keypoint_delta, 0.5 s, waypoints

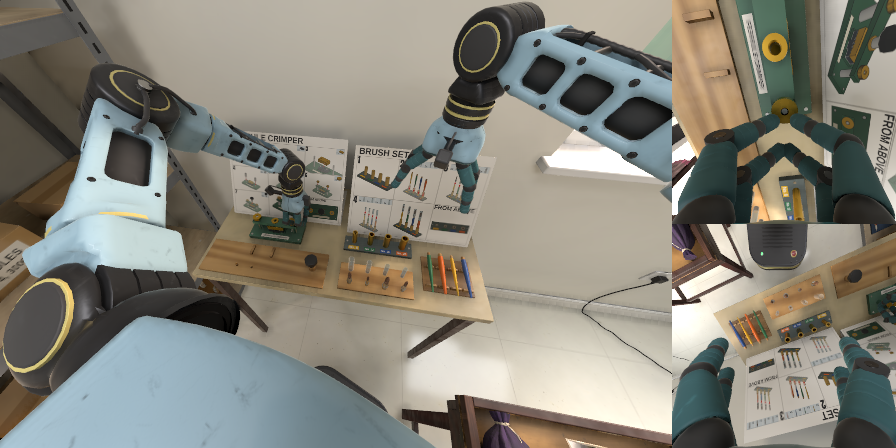R 183 292 322, 0 100 0, -86 0 51, 112, tips 19 -66 131, 19 66 131, -19 66 131, -19 -66 131. L -125 573 473, -1 100 0, 31 0 95, 9, tips 20 13 128, 19 -12 128, -19 -4 130, -19 5 130. Base. Camera 661, 0 78 63, 100 0 0

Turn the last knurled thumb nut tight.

R495501504502499499502500499 L500484483488501528519500467t499513503i500484503m500479501r500521501 B500500501
